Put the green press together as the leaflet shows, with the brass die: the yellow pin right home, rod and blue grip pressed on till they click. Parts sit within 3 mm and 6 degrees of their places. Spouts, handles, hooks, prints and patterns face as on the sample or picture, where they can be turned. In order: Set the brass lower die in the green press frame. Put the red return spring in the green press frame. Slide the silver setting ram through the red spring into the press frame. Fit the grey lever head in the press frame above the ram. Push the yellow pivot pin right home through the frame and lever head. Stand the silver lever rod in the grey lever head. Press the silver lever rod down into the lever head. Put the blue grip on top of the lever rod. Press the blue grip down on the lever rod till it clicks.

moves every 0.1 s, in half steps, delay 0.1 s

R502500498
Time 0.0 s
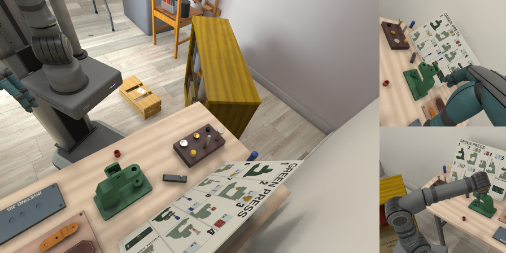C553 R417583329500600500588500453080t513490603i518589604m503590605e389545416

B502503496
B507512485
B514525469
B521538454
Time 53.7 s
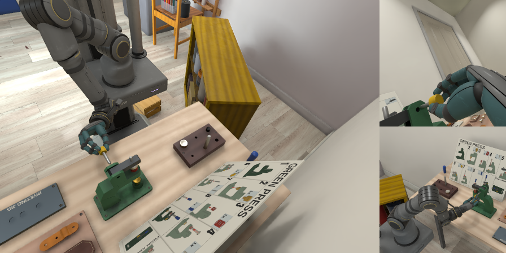C553 R454623321560501420431450447012t514526604i521551605m505551605e418566386

hold
R502500500
hold
R502500498
R504500494498500498500
R508500490
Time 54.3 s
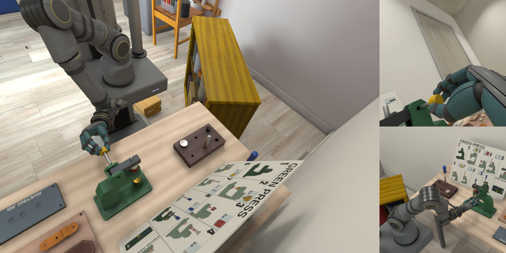C553 R454623321560501420431450447012t514526604i521551605m505551605e418566386

R510500490
R510500490t500518494
R508500488
R508500488
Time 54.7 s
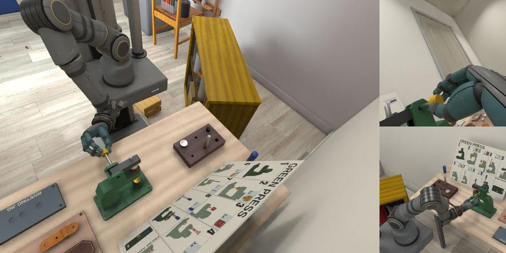C553 R455623320560500420430450448012t514526604i521551605m505551605e418567385

R510500486
R510500488
R510500488t502521492i498491497m500489496
Rt503523491i497490496m500488495
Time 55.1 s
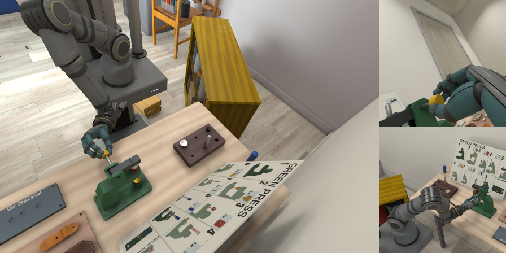C553 R456623318560500420430450448012t513526604i521551605m505551605e418568384

R508500492500500500500t503525489i497488495m499487494
hold
hold
R510500486
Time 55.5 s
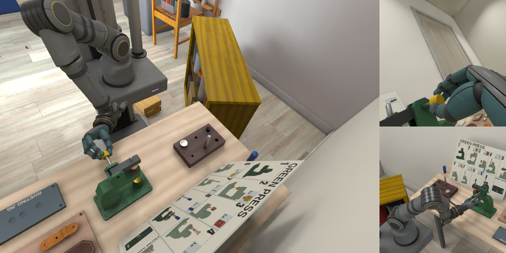C553 R456623318560499420430450448011t513527604i520551605m504552605e419568384

R516500478t505534482i497482492m500482490
R522500472t505536479i497481491m500480489
R526500468
R526500468i494482492m497478488
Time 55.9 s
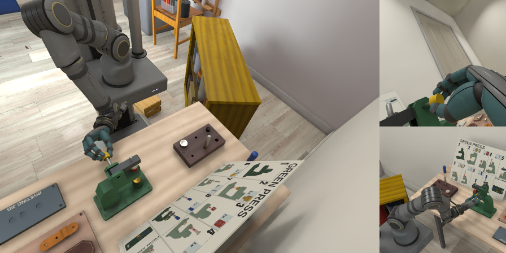C553 R458623316560499420430450448010t512528603i523549604m506553605e419569383

R526500468t507535480i493484493
R526500468i493487494m498476487
R524500468t509534480
Ri497484492
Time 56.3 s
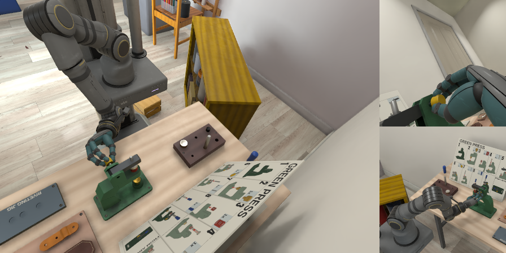C553 R460623313560499420430450448010t510528603i520548604m505553606e420569381

hold
R504500494t505535479m500479488
R500500498
hold
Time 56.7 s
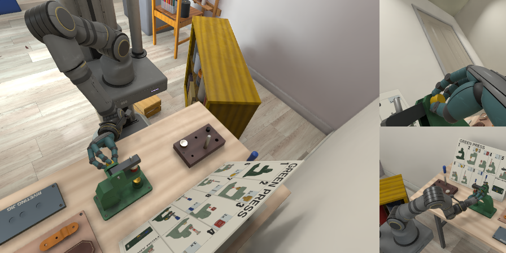C553 R462623311560499420430451448009t513529603i523548604m504553606e421570381

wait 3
Rt503520492i496492497m500488495
R502500496t501500500i500499500m500499500
Rt500499500i500501500m500501500
R502500496t500499500i500501500m500502500
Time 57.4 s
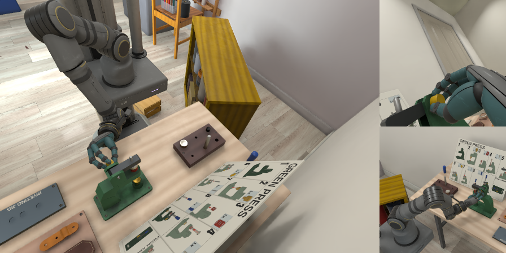C553 R462623311560500420430451448011t512527604i523549605m505553606e421570381

R500500498t500499500i500502500m500502500
R498500502t500498500i500502500m500503500
R488500514t500493500i501508500m500506500
R482498524i499509500m500504499
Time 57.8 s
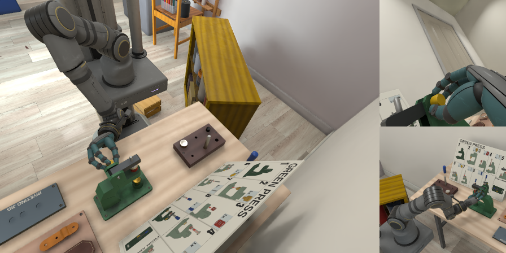C553 R462623311560499420430450448016t512525604i523551605m505556606e421570381

R486486524504500504500t500496500i498506500m501501499
R498468512508498510500t500499501i497502501
R520442494516498518500
R540422478524496524500
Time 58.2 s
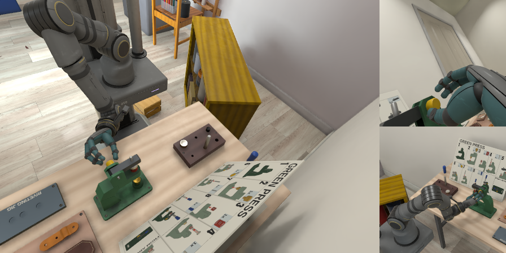C553 R460622314560502420431450447027t512519604i522559605m505559605e421566384

R564408469532494530500i499500500
R578402465536494534500
R592406465538494536500
R606414469538494536500
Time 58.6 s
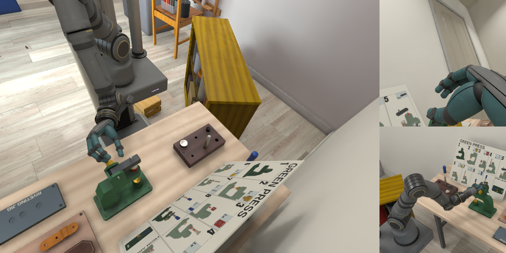C553 R467610310561521423440449438027t512519605i520559606m506559605e430552400

R618432475538494536500
R628448486538492536500
R634474502540492536500
R636494516540490534500
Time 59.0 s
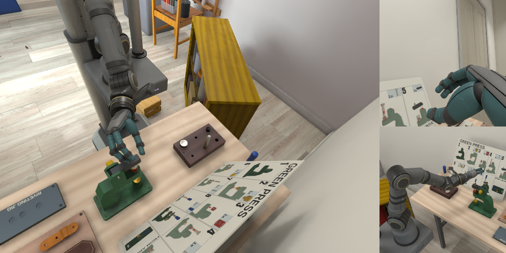C553 R484599306555547431452451427027t512519605i520559606m506559605e440546414

R632518534540490534500
R623536546540490534500e512512460
R613552557540492536500e513516452
R603562565540492538500
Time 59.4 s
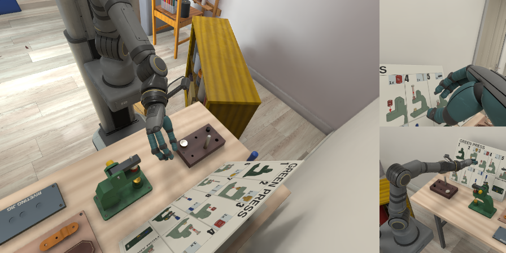C553 R506601311546571447465460415027t512519605i520559606m506559605e444547410

R593570573540492538500
R585574579540492538500
R577576583540492538500
R573574587540492538500
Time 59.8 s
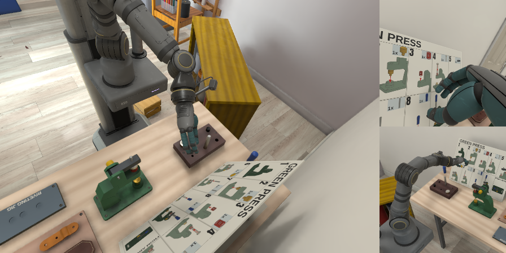C553 R520612323532588465475473407027t512519605i520559606m506559605e448551401

R569574589540492536500
R565572591538492536500
R557570589536492534500
R547564583532494530500
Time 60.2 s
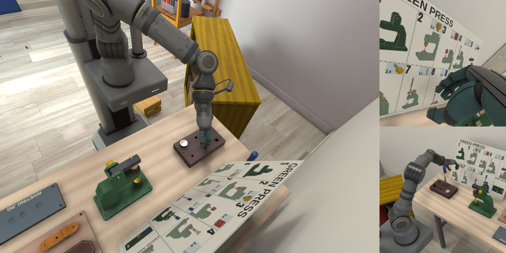C553 R529622335517597483482486403027t512519605i520559606m506559605e454556395

R533556562526496524500
R521550542518498516500
R512554522
R504564510
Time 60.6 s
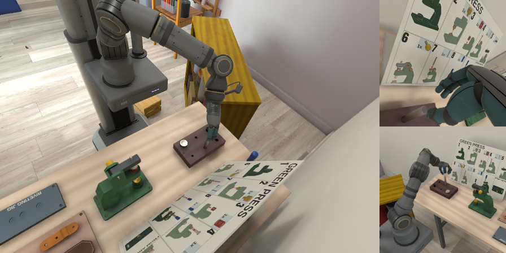C553 R535633347501600499486499401027t512519605i520559606m506559605e463563389

R500574502
R498576500
R500566498
R500554500
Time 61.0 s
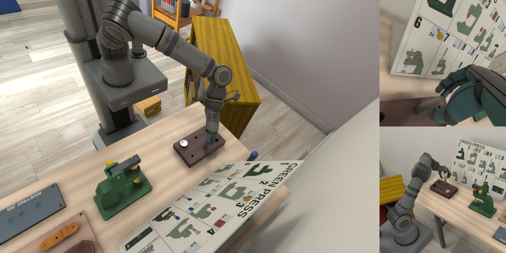C553 R536642348500600500486500401027t512519605i520559606m506559605e465566387

R500534500
hold
hold
hold
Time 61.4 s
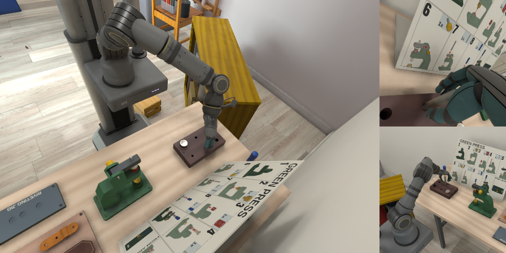C553 R536649348501600500486500401027t512519605i520559606m506559605e467568386

hold
Rt500504500i500496500m500498501
Rt500506500i500494500m500496501
Rt500506500i500494500m500495500
Rt500506500i500494500m500494500
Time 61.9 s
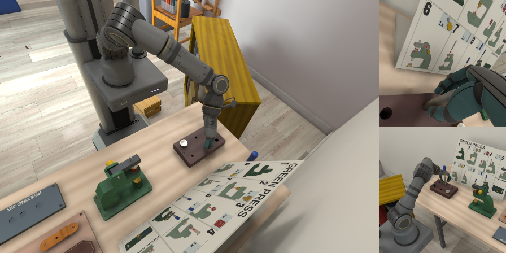C553 R536649348501600500486500401019t512523605i520555606m506557606e467568386

Rt500505500i500494500m500494500
Rt500506500i500494500m500494500
Rt500506500i500493500m500494500
Rt500501499i500493499m500499499
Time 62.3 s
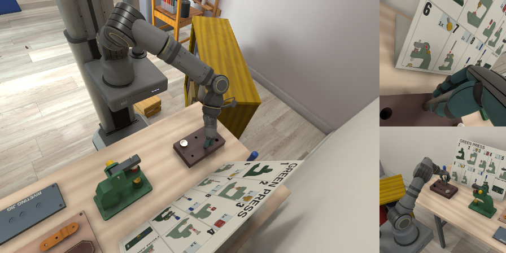C553 R536649348501600500486500401008t512528605i520548606m506550606e467568386

Rt501506498i499497498m499497498
Rt501510496i499498498m499495497
R498496498t501511497
R498480498i499497499
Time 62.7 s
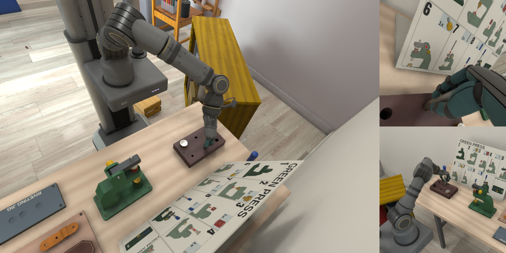C553 R536649348501600500486500401006t513530605i520547605m505550605e467568386

R498462498i499496499
R498450498
R494446498500498500500
R480446488500496500500t501510497i499495498m500494498
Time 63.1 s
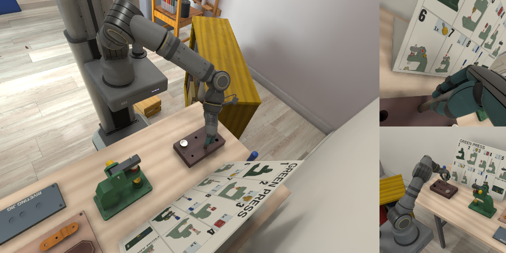C553 R536644348501600500486500401006t513530605i520547606m505550606e465567387

R462442478500494500500t501511496e454470509
R436434461500492500500t501512496m500493497
R415424449500490500500
R399416441500488500500i498495498
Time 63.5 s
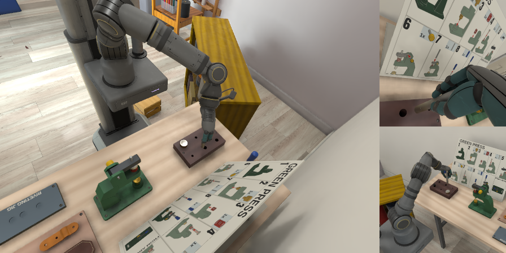C553 R530636345501600500489500401005t513530605i521546605m505550606e460562388

R391412437500486500500
R389410435500486502500
R389410433500486502500
R389410433500486502500
